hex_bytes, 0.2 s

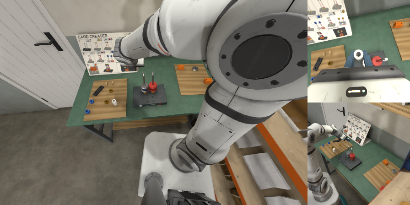R -100 389 494, 2 77 64, 100 -1 -3, 26. Base. Camera 646, 0 85 53, 100 0 0

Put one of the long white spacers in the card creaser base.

8309A875B800800800FF6800800800
